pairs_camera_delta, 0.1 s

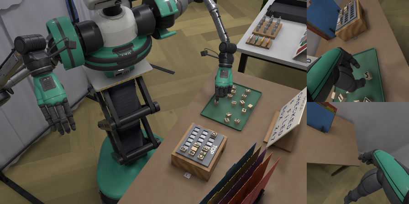R -262 38 822, 5 72 69, 48 59 -65, 96, tips 15 -12 123, 21 106 124, 4 106 125, -13 107 122, -28 104 102. L 301 -31 1285, 5 72 69, 24 -68 69, 17, tips 15 -25 125, 15 -70 126, 6 -43 74, -10 -41 66, -21 -39 60. Base. Camera 954, -5 -71 -70

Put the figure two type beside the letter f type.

R: position x=+0 y=+0 z=+0 thumb thumb_x=+0 thumb_y=+0 thumb_z=+0 index index_x=+0 index_y=+0 index_z=+0 middle middle_x=+0 middle_y=+0 middle_z=+0 ring ring_x=+0 ring_y=+0 ring_z=+0 | L: position x=+0 y=+9 z=+10 rotation rx=+0.1 ry=+1.0 rz=+0.8 grip=+1 thumb thumb_x=+0 thumb_y=+0 thumb_z=+0 index index_x=+0 index_y=+0 index_z=+0 middle middle_x=+0 middle_y=+0 middle_z=+0 ring ring_x=+0 ring_y=+0 ring_z=+0 little little_x=+0 little_y=+0 little_z=+0 | base forward=+0 left=+0 turn_left=+0.0
